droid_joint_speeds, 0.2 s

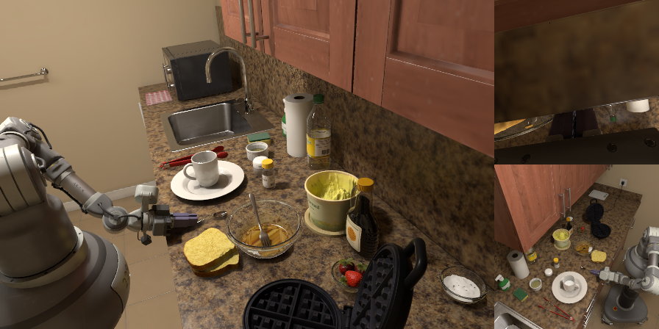R joints -106 92 -30 125 70 -41 45, 351 231 18, 95 0 -32, 0 100 1, 7. Torso joints 309. Camera 308 -637 667, 23 84 -49, 94 -31 -10

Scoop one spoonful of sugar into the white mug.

[-0.01, -0.11, -0.04, 0.11, -0.08, 0.00, 0.02, 0.99, 0.000]
